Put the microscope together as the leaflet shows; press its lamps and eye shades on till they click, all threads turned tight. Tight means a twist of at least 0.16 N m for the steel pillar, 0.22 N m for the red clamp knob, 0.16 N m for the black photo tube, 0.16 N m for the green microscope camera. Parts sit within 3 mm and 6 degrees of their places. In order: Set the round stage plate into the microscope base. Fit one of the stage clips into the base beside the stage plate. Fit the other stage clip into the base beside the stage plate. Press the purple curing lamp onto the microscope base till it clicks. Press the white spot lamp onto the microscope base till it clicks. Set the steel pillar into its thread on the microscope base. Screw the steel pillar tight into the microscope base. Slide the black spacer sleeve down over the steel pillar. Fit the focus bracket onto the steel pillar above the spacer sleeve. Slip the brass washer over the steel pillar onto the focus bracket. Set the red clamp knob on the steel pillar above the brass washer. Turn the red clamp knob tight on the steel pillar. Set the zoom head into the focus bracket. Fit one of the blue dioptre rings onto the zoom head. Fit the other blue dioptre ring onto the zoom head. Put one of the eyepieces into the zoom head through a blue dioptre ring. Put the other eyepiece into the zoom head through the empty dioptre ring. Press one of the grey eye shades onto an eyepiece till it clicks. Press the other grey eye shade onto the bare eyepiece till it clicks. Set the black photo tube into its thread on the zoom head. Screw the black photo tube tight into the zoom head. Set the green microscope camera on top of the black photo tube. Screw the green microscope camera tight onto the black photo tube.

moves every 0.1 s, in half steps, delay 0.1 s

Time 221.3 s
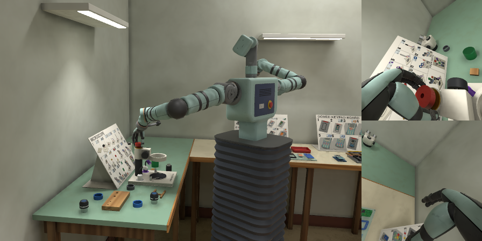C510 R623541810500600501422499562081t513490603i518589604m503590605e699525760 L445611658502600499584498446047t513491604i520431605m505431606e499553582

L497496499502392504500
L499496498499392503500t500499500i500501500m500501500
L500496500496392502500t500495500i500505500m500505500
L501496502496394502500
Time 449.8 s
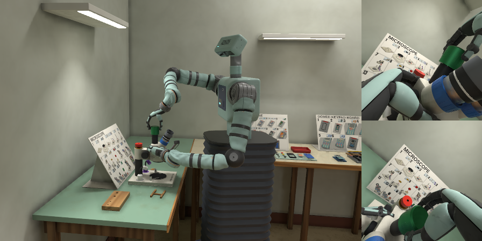C510 R467586657500600501403499523056t513505604i521573605m505573605e490516721 L472614650499513599599512499072t512504605i520418606m505421607e566606589

R502496501500466500500
R503498504500466500500t500502500 Lt500471501i499512502
R504498502500464500500i500499500
R502498501500444500500
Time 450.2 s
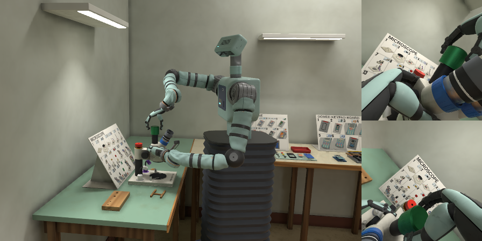C510 R467586657500600501400500499054t513506604i520573605m506572605e489520728 L472613650499513599599512499072t512504605i520417606m505421607e566606589

R502498501499416497500
R503498504499402497500
R501496503498398499500
R502496501498396499500e509518555
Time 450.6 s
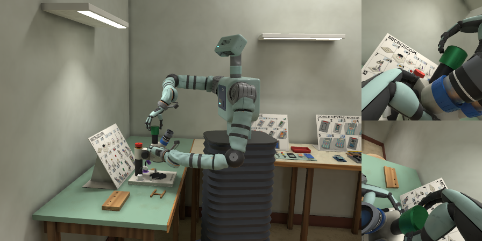C510 R468586657500600502424501435054t513506604i520572605m506572605e489528745 L472613650499513599599513499072t512504605i519417606m505421607e566606589

R502498501498396499500
R500498500498396499500
R501496498498396499500t500501500i500498500m500499500
R503496499497396496500t500505500i500495500m500495500
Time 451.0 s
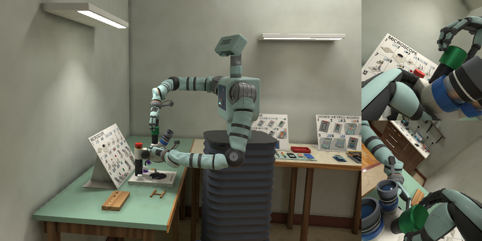C510 R467587657499600502494502400053t513506604i520572605m506572605e490533748 L472613650499513599599513499072t512504605i519417606m505421607e566605589

R503496499499398497500i500495500
R505496498499428497500t500505500i500495500m500495500
R505496498499470497500t500505500i500495500m500495500
Ri500495500m500495500
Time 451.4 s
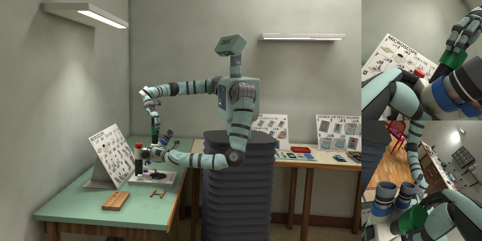C510 R467586657500600500545500411042t513511604i520566605m506566605e489539740 L472613650499513599599513499072t512504605i519417606m505421607e566606589

Rt500499500i500501500m500495500
R504498502t500511499i499496500m500496499
R502498501500532500500t502527494i499488498m499489496
R501498503502576501500t504540486i498480495m499482493
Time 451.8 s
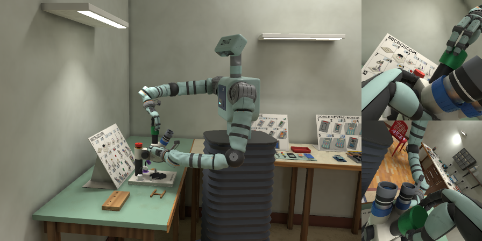C510 R467586656500600501536501407040t512512604i520564605m505564605e489539742 L472614650499513599599513499072t512504605i519417606m505421607e566605589

R500498504501598503500t504540485
R503498504499602502500t504540484i498479494m500480493
R504498502498602499500t504539485
R504498502498600499500i497478494
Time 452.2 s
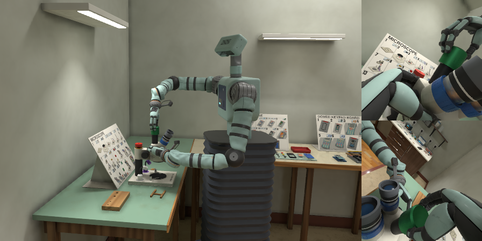C510 R467587657500600501461501408038t511514604i521564605m506564605e490526748 L472613650499513599599513499072t512504605i519417606m505421607e566605589

R502498501499602502500
R502498501501606503500
R502498501501606503500
R502498501501606503500
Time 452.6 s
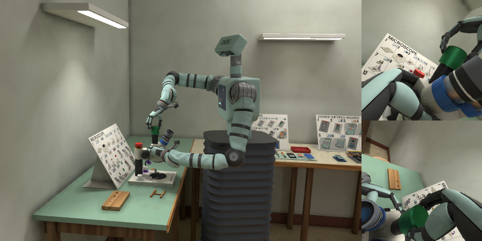C510 R468587657501600500407501463038t511514604i521564605m506564605e489521738 L472613650499513599599513500072t512504605i519417606m505421607e566606589

R502498501502606501500t503521495i498489498m499489497
R502498501502606501500t500501500i500500501m500499500
R504496502503582504500t500499500i500501500m500501500
R504496502t500499500i500502500m501502500
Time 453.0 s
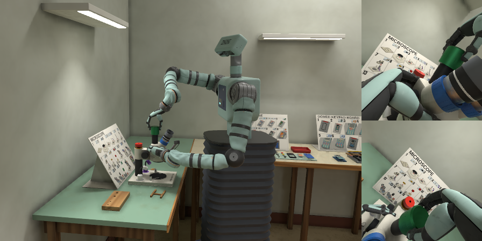C510 R468587657500600499406500535042t510511604i521565606m506565605e491513718 L472614650499513599599513499072t512504605i519417606m505421607e566606589

R503496504502504501500t501499500i500502500m500502500
R503496504501494498500t501498500i500503500m500502500
R501498503501470498500t501492500i500508500m500508500
R502498501500430500500t501494500i499507500m500507500
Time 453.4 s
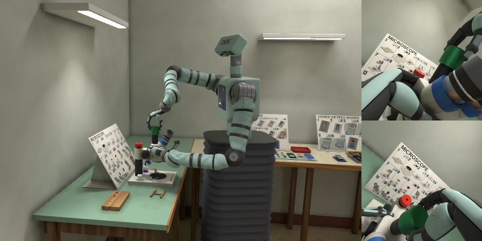C510 R468587657500600500404500527048t511509604i521569606m506569605e490514720 L472613650499513599599513499072t512504605i519417606m505421607e566605589

R502498501500404500500t501497500i499503500m500503500
R501498503500394500500
R501496503498392499500t501501500e502540596
R501496503498394499500t501501500
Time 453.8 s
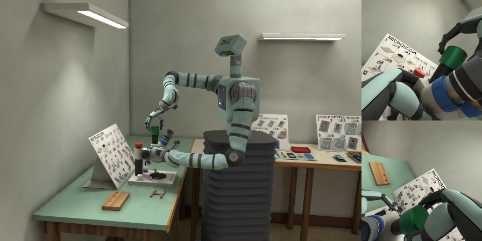C510 R468587657501600501417501444054t512505604i520572606m506572605e489523740 L472613650499513599599513499072t512504605i519417606m505421607e566605589

R502498501498394499500
R502498501498396499500
R500496500498398499500t500505500i500496500m500495500
R500496500498400499500
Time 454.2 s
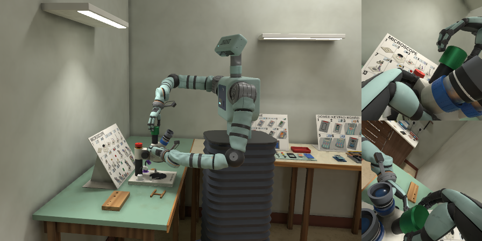C510 R468587657500600502472502404052t513507604i520572606m506571605e490528748 L472613650499513599599513499072t512504605i519417606m505421607e566605589

R501496498496414498500t500505500i500496500m500495500
R503496499496452498500t500505500i500496500m500495500
Rt500504500i500495500m500495500
Rt500499500i500495500m500498500
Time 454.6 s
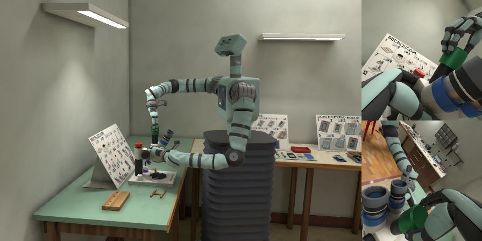C510 R467587657500600501512501401043t513511605i520566606m506566606e490534746 L472613650499513599599513499072t512504605i519417606m505421607e566605589

Ri500498500m500500499
R502496501500508500500t501514498i499494499m499493498
R502496501500528500500t502530493i499487497m499486496
R504496502500544500500t504541486i498480495m499480494
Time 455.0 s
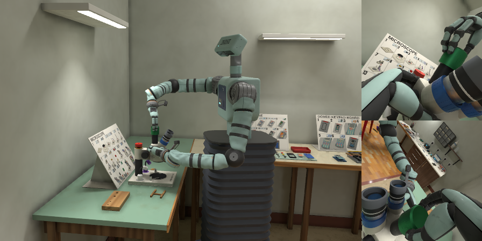C510 R467587657500600501502501400039t513512604i520564605m505564605e490533747 L472613650499513599599513499072t512504605i519417606m505421607e566605589

R504496502498550499500t504539486m500481493
R502496501497550501500t504540485i497479494m500480493
R502496501499548502500
R502496501500550500500
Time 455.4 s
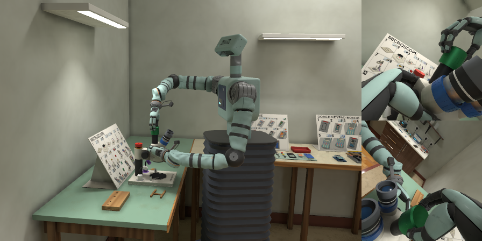C510 R467587657500600500465500406038t512513604i520564605m505564605e490525749 L472613650499513599599513499072t512504605i519417606m505421607e566605589

R502496501500550500500
R502496501500550500500
R502496501500552500500
R502496501500550500500
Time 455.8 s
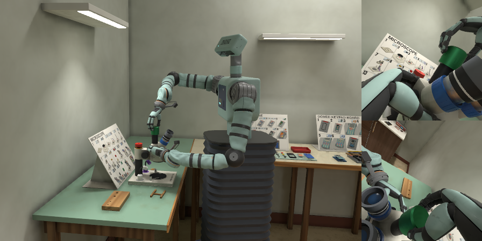C510 R468587657500600500433500426038t509514604i520563605m506564605e490522745 L472613650499513599599513499072t512504605i519417606m505421607e566605589

R501496503500550500500t509539484m499479492
R501496503499552502500
R501496503499552502500t512540484
R501496503500552500500
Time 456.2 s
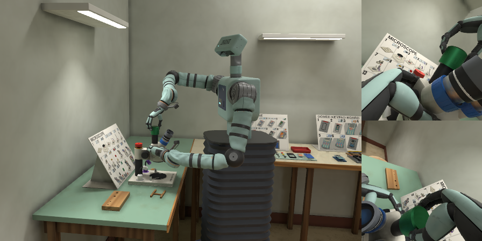C510 R468587657500600500408500461037t506514604i521563605m506564605e489520739 L472613650499513599599513499072t512504605i519417606m505421607e566605589

R503496504500552500500
R503496504500490500500t516540485 L502496501500500500500
Rt518540484
hold
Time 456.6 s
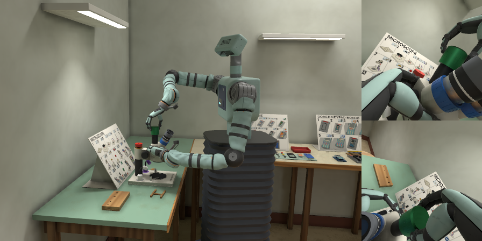C510 R467587657500600500408500461037t508513604i520563605m506563605e489520738 L472613650500513599599512498072t512504605i519417606m505421607e565605589

R504498500
Rt514540484i497479494
R503496499500500500500t511530492i498485497m499485496
R503496499500498500500t503509499i499496499m500496499
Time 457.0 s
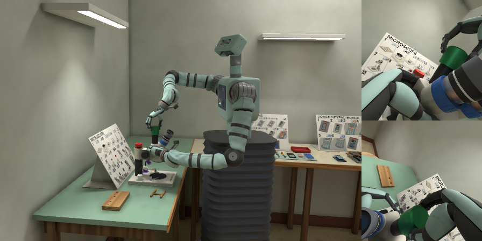C510 R467587657500600500408500460038t509513604i520563605m506563605e489520738 L472613650500513599599512498072t512504605i519417606m505421607e565605589

R503496499500496500500t500499500i500501500m500501500
R503496499500494500500t500499500i500501500m500501500
R504496500500494500500t501499500i500502500m500502500
R504496500500494500500t501499500i500502500m500502500
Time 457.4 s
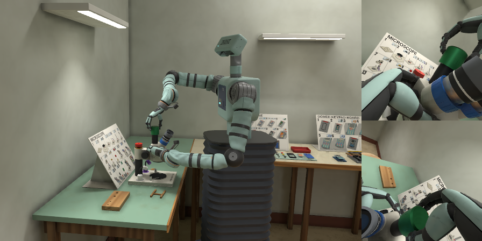C510 R467587657500600500410500456043t508510604i520565605m506565605e489521739 L472613650500513599599512498072t512504605i519417606m505421607e565605589

R502496501500494500500t505510500i499496500m499496499
R502498501500494500500t506526495i499488498m499487497
R504498502500494500500t507539488i498481496m499481494
Rt506541485i498481495m499481493
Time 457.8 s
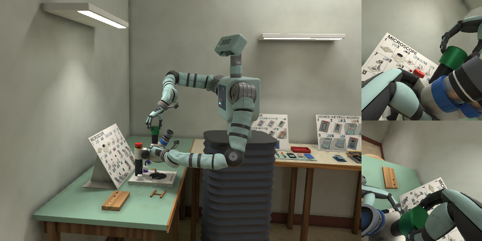C510 R468587657500600500413500451038t510513604i520564605m505564605e489521740 L472613650500513599599512498072t512504605i519417606m505421607e565605589

Ri498480495m499480493
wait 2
R499496502499516502500t506540484
R499496502497530501500
R499498502500536500500
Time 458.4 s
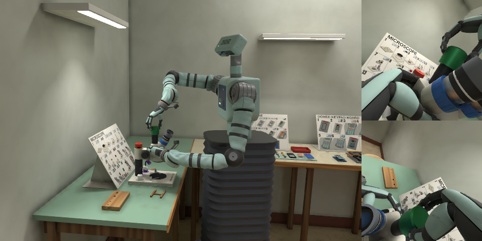C510 R468586657500600500409500458037t508514604i522563605m505564605e489520738 L472613650500513599599512499072t512504605i519417606m505421607e565605589

R499498502500536500500
R500496504499526502500 L504498502
R499496506502518501500t515540485m499479493
R503498504500494500500 L501496503500500500500
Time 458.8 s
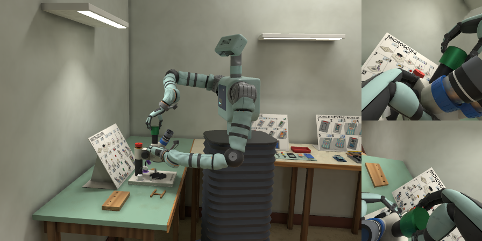C510 R467587656500600499402500478036t502514603i522561605m506564605e489519733 L472613650500513599599512498072t512504605i519417606m505421607e565605589

hold
Rt517540484m499479492
hold
Rt517540484i495481494
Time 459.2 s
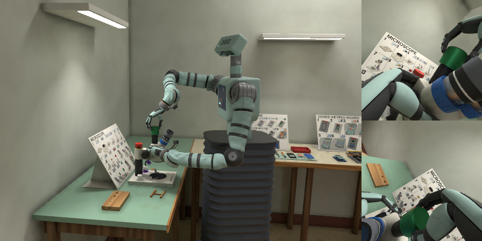C510 R468587656500600499404499474036t504514604i522562605m506564605e489519735 L472613650501513599599512498072t512504605i519418606m505421607e565605589

R502496501500506500500
R502496501500512500500
R502498501500518500500
R504496502500498500500t518541483 L502496501500500500500
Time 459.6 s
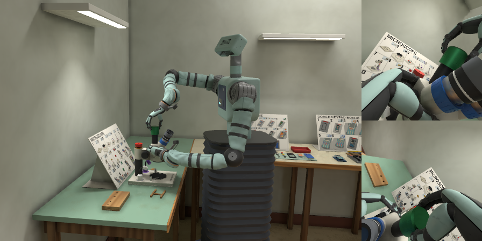C510 R467587657500600499402500479037t504514604i521562605m507564605e489519733 L472613650501513599599512497072t511504605i519418606m505421607e565605589

hold
hold
hold
Rt518541483
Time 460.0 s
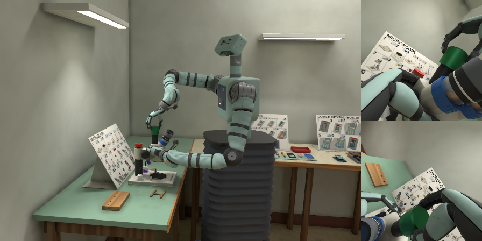C510 R468586657500600499403500475037t505514604i521563605m507564605e489519734 L472613650502513599599511497072t511504605i519418606m505421607e564605589

Rt516535489i497483496m498482494
Rt507514498i498494499m499493498 Lt502470502m499519498
Rt500499500i500501500m500501500
Ri500501500
R502498501t501499500i500502500m500501500
R502498501t501499500i500502500m500502500
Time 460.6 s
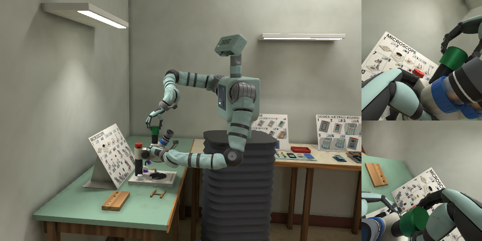C510 R468586657500600499403500476042t504511604i521565605m507567605e489519734 L472613650502513599599512497072t511504605i519418606m504421607e565605589

Rt502496500i500505500m500505500
Rt506490500i499510500m499511500
Rt507491500m499509500
Rt506496500i499504500m499504500
R502496501m499499500
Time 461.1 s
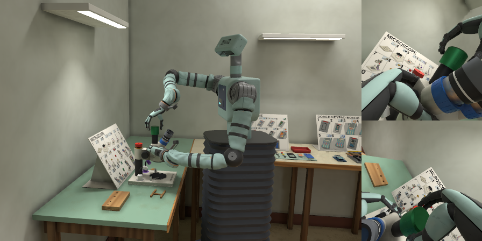C510 R468587657500600499403500476060t511503604i520574605m506577605e489519734 L472613650501513599599512497072t511504605i519418606m504421607e565605589

R502488501t501502501m499497500
R504480502
R504474502t501501500 L502498496500496500500t503470502
R502468501 L500498491500494500500
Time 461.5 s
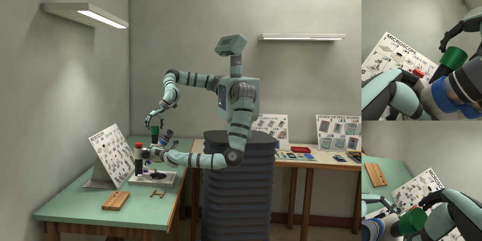C510 R468584657500600499403500476057t512504605i520574605m505574605e489517734 L472613650501513599599512497072t511504605i519418606m504421607e565605589

R502462501 L499496493499494502500
R502458501
R502450501
R502444501
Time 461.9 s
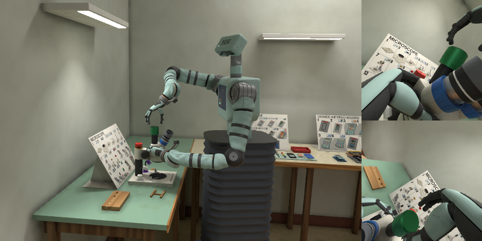C510 R468574657500600499403499476057t513505604i520574605m505574605e490511735 L471613649499513599599512500072t512504605i519418606m505421607e566605589

R502450501
R502462501
R502478501
hold
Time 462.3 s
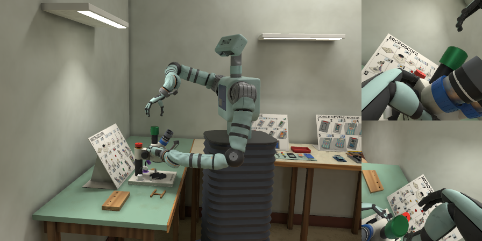C510 R468566657500600499403500476057t513505604i520574605m505574605e492506736 L471613649499513599599512500072t512505605i519418606m505421607e566605589

hold
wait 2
L498494499t501484502i500507501m500511499
Lt500499500i500501500m500501500
L498492486t500501500i500499500m500499500
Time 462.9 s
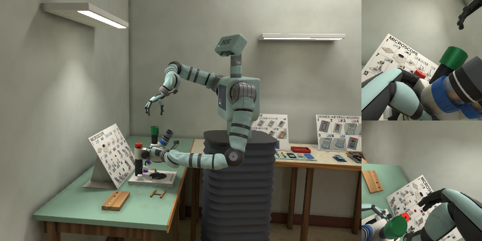C510 R468566657500600499403500476057t513505604i520574605m505574605e492506736 L471613649498513599599512500074t512507604i519418606m505421607e565605589

L499490469i500498500m500498500
L502490457t501500500i500497499m500497500
L502490453t500501499m500496500
L502490453t500503499i500497499m500493499
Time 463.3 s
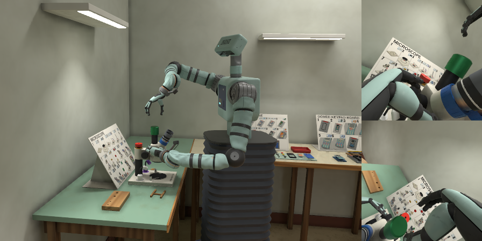C510 R468566656500600499403500476057t513505604i520574605m505574605e492506736 L471612640498513599599512501076t513507604i519417606m505418607e566604585

L504492458i501495498m500493498
L504490453i501494498
L502490448t500501500m501497499
L502492457
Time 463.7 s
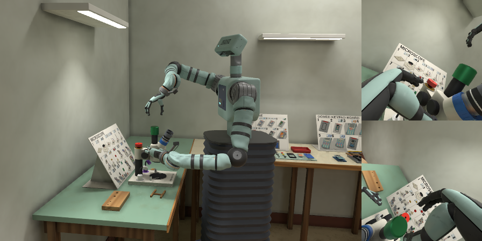C510 R468566657500600499403500476057t513505604i520574605m505574605e492506736 L471610629498513599599512501080t512510603i520415606m505412605e567602580

L503494470i500496499
L502494486m500499500
hold
hold
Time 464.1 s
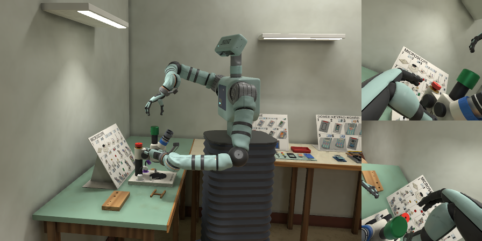C510 R468566656500600499403500476057t513505604i520574605m505574605e492506736 L471610625498513599599512500080t512510603i520412605m505411606e568601578

Li500499500
hold
hold
hold
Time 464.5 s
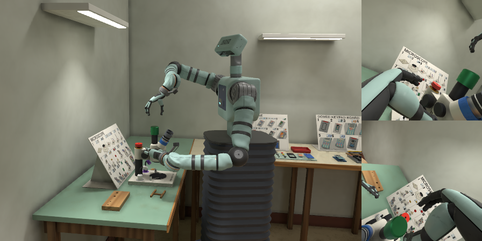C510 R468566656500600499403500476057t513505604i520574605m505574605e492506736 L471610625498513599599512501080t512510603i520412605m505411606e568601578

hold
hold
hold
hold
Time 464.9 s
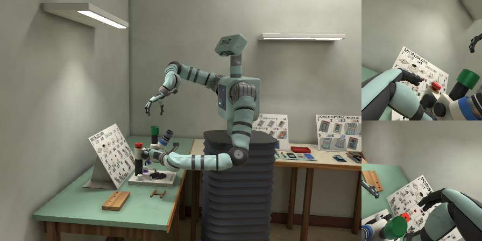C510 R468566656500600499403500476057t513505604i520574605m505574605e492506736 L471610625498513599599512501080t512510603i520412605m505411606e568601578

done
